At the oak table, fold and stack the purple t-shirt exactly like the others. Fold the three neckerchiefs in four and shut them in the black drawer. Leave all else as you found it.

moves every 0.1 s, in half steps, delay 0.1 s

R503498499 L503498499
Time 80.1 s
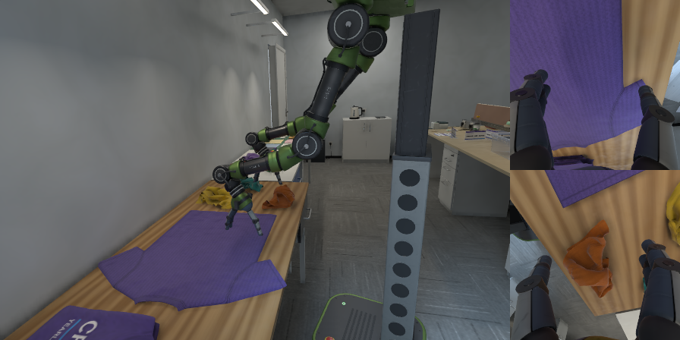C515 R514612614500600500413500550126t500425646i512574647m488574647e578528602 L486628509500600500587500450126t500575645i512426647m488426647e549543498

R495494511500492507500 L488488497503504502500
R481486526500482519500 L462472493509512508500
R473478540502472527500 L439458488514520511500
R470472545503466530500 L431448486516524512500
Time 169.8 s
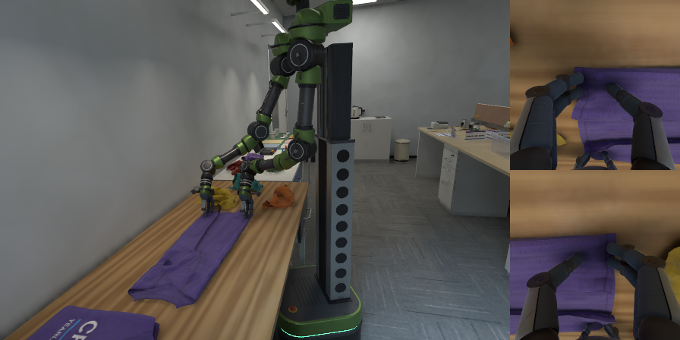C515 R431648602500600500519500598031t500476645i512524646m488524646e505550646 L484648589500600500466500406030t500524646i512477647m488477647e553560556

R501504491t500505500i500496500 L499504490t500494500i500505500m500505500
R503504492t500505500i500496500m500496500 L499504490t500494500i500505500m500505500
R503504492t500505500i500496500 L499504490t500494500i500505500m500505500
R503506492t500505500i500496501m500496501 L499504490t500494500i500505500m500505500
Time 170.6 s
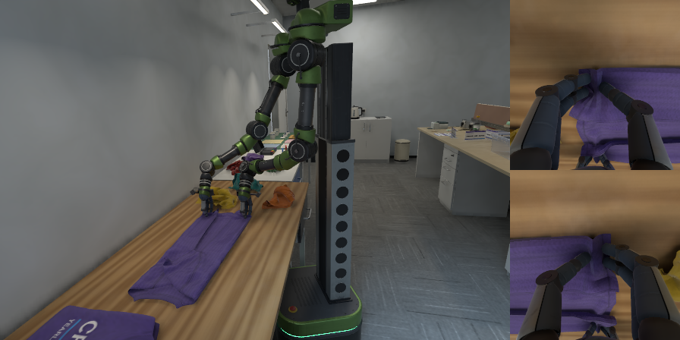C515 R431648599500600500519500598014t500486646i512517646m488518646e503548644 L483648586500600500466500406011t500513646i512487647m488484647e553560555

R503504492t500505500i500495500m500495500 L499506490t500500499i500506499m500502499
Rt500506500i500495500m500495500 Li500506500m500501499
R503506495t500506500i500494500m500499500 L500504493i500506500
Rt500501499i500494499 Li500506500
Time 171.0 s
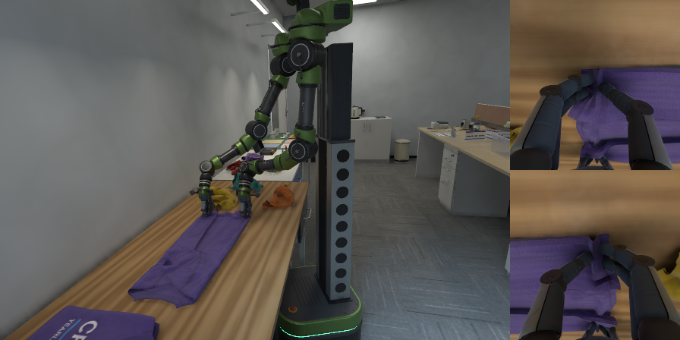C515 R431648598500600500519500598009t500490647i512515648m488517648e503548643 L483648586500600501466500406010t500514645i512491647m488484647e553560555

Rt500508497i500494498m500493498 Lt500500501i500507499
R504506500t500516492i500487495m500485495 Li500508499
R504504500t500524487i500481492m500479492 L501506498t500497499i500504498m500503499
Rt500522487i500481492m500480492 Lt500487495i500510495m500511497
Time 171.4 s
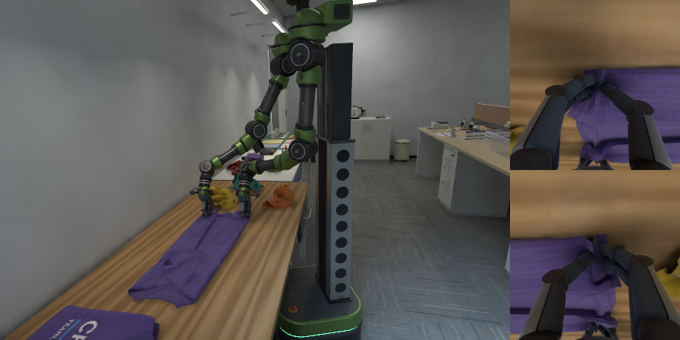C515 R431648598500600500519500598003t500494645i512513647m488514647e502548643 L483648585500600500466500406008t500515646i512495648m488484647e553560555

Lt500479490i500516491m500517493
Lt500476488i500519490m500519492
Lt500478488
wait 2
R504486498 L502484497
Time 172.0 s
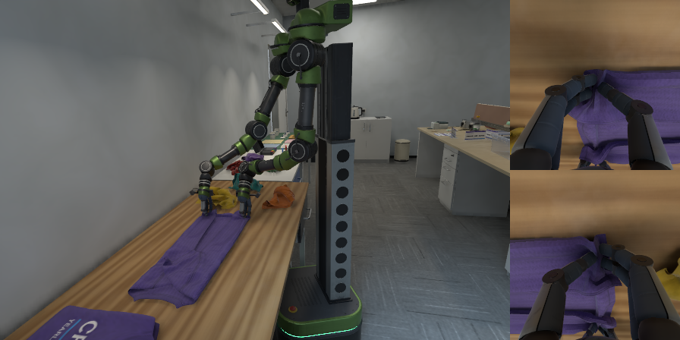C515 R431648598500600500519500598002t500494644i512513647m488514647e503548643 L483649585500600500466500406002t500512645i512495647m488490645e553560555

R503468495 L501466494500502500500
R501454494 L501450491
R499444490 L501444491499504502500
R500438486 L501438484
